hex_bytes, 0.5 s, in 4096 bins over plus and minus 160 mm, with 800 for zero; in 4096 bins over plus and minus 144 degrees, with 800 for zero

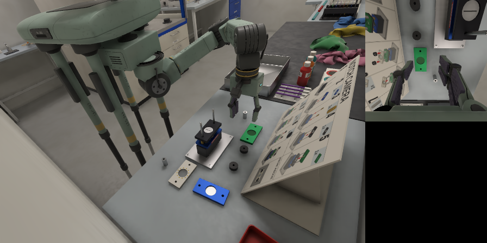R 147 416 497, 1 100 0, -79 1 61, 60. Base. Camera 532, -10 64 76, 99 16 0

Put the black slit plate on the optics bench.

BB7ADF5317FE7FE7F97F0800800800
